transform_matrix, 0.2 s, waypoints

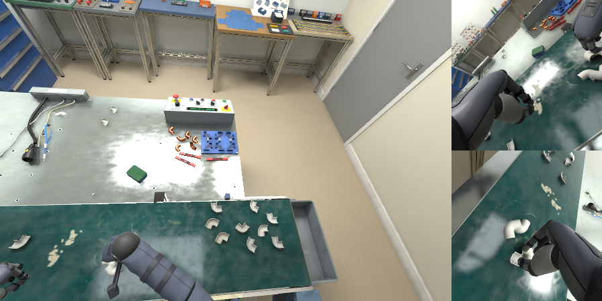R 560 49 193, 1 -22 -97, 6 97 -22, 4, tips 15 33 125, 16 61 125, 7 43 74, -10 40 66, -21 39 59. L 507 289 291, 6 -2 -100, -99 16 -6, 0, tips 14 -39 124, 19 -50 125, 6 -44 68, -10 -41 61, -22 -40 55. Base. Camera 492 -205 1011, 55 -13 -83, -4 -99 13
right matrix: -0.998 0.059 0.006 0.560 0.056 0.973 -0.223 0.049 -0.019 -0.222 -0.975 0.193; gripper: 0.004; thumb: 0.015 0.033 0.125; index: 0.016 0.061 0.125; middle: 0.007 0.043 0.074; ring: -0.010 0.040 0.066; little: -0.021 0.039 0.059
left matrix: -0.160 -0.985 0.062 0.507 -0.987 0.159 -0.021 0.289 0.011 -0.065 -0.998 0.291; gripper: 0.000; thumb: 0.014 -0.039 0.124; index: 0.019 -0.050 0.125; middle: 0.006 -0.044 0.068; ring: -0.010 -0.041 0.061; little: -0.022 -0.040 0.055
base: 0.000 0.000 0.000

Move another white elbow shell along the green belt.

right matrix: -0.999 0.033 0.011 0.558 0.030 0.974 -0.223 0.057 -0.018 -0.222 -0.975 0.191; index: 0.015 0.062 0.125
left matrix: -0.160 -0.985 0.062 0.507 -0.987 0.159 -0.021 0.288 0.011 -0.065 -0.998 0.291; thumb: 0.014 -0.042 0.122; index: 0.019 -0.052 0.125; ring: -0.010 -0.042 0.061; little: -0.021 -0.040 0.055
